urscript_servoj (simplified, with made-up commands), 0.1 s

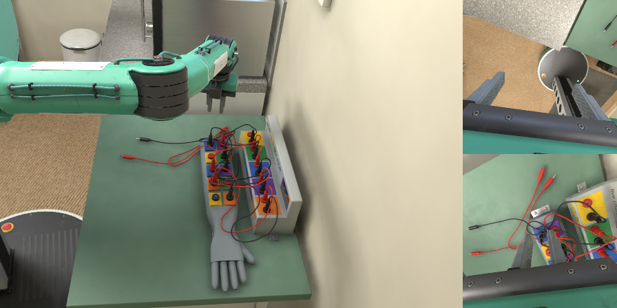R joints 99 24 -110 86 101 -66 -8, 660 -74 184, 6 14 -99, 91 -41 0, 25. L joints 117 78 -79 137 -57 110 -114, 321 329 411, 0 0 -100, 0 -100 0, 110. Torso joints 675. Camera 332 -1048 931, 28 69 -67, 95 -29 10
right: servoj([1.7323, 0.4250, -1.9260, 1.4935, 1.7646, -1.1457, -0.1338])
right: rq_move(198)
left: servoj([2.0407, 1.3536, -1.3787, 2.3985, -0.9986, 1.9133, -1.9843])
left: rq_move(0)
set_torso([0.675])

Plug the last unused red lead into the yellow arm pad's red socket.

right: servoj([1.7344, 0.3409, -1.9376, 1.3999, 1.8004, -1.2187, -0.2985])
left: servoj([2.0420, 1.3537, -1.3778, 2.3974, -0.9966, 1.9144, -1.9847])
